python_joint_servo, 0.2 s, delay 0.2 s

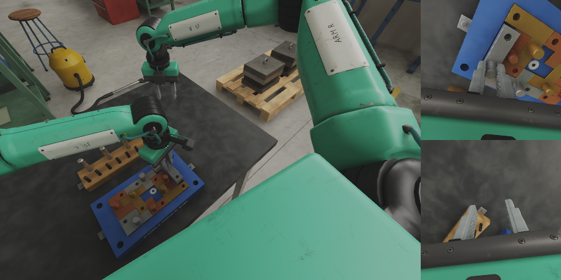R joints 110 29 -119 86 -71 72 80, 660 -168 148, 1 1 -100, -50 -87 -1, 45. L joints 83 11 -93 109 -98 89 -51, 436 -63 78, 0 1 -100, -50 86 0, 17. Torso joints 649. Base. Camera 121 -39 572, 52 -31 -80, -50 -86 0
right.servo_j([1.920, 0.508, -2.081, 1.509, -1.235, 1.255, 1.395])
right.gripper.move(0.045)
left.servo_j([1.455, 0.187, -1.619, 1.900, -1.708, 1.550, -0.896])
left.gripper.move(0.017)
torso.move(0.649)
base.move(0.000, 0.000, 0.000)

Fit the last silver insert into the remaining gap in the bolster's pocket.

right.servo_j([1.920, 0.508, -2.081, 1.512, -1.235, 1.254, 1.397])
left.servo_j([1.449, 0.184, -1.626, 1.900, -1.715, 1.545, -0.901])
left.gripper.move(0.000)
